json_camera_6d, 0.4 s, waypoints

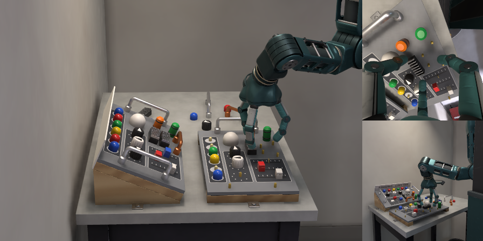R 189 38 1469, 1 92 40, 53 33 -78, 70, tips 0 -44 152, 37 21 152, -37 22 152. Base. Camera 1546, 1 -92 -40
{"arm": {"position": [0.189, 0.038, 1.469], "rotation": [0.845, -0.220, 0.487, 0.535, 0.332, -0.777], "gripper": 0.070, "thumb": [0.000, -0.044, 0.152], "index": [0.037, 0.021, 0.152], "middle": [-0.037, 0.022, 0.152]}, "base": [0.000, 0.000, 0.000]}

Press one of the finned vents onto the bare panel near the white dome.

{"arm": {"position": [0.186, 0.038, 1.468], "rotation": [0.845, -0.221, 0.487, 0.535, 0.331, -0.777], "gripper": 0.058, "thumb": [0.000, -0.037, 0.152], "index": [0.032, 0.019, 0.152], "middle": [-0.032, 0.019, 0.152]}, "base": [0.000, 0.000, 0.000]}
